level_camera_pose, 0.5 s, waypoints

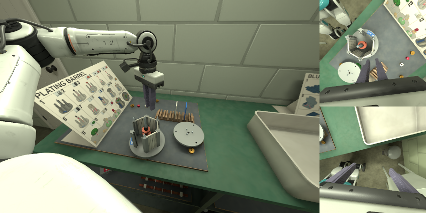R 462 199 -7, 0 100 0, 85 0 -53, 128. L -44 305 396, 0 100 0, -69 0 72, 21. Head 32 38. Camera 488, 0 62 79, 100 0 0
R615550248500600500585500447128 L489576349500600500431500572021 E500500

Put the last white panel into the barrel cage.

L523579372501600500403501522021
